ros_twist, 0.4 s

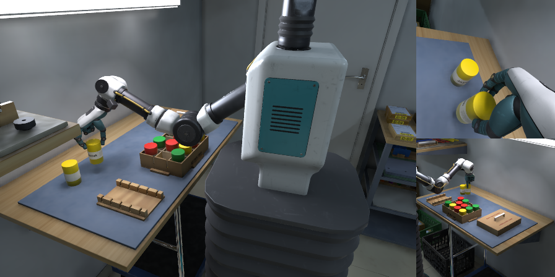R 639 -130 125, 0 0 -100, 79 61 0, 43, tips 15 17 124, 24 74 125, 6 74 125, -10 41 57, -22 41 52. Base. Camera -1 591 603, 24 -85 -46, -96 -28 1

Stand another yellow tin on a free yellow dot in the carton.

twist: {linear: {x: -0.171, y: -0.062, z: 0.127}, angular: {x: 0.00, y: 0.00, z: 0.10}}
gripper: {position: 0.028}
thumb: {thumb_x: 0.000, thumb_y: 0.000, thumb_z: 0.000}
index: {index_x: 0.000, index_y: 0.000, index_z: 0.000}
middle: {middle_x: 0.000, middle_y: 0.000, middle_z: 0.000}
ring: {ring_x: -0.001, ring_y: 0.003, ring_z: -0.002}
little: {little_x: 0.000, little_y: 0.000, little_z: 0.000}
cmd_vel: {linear: {x: 0.000, y: 0.000}, angular: {z: 0.000}}
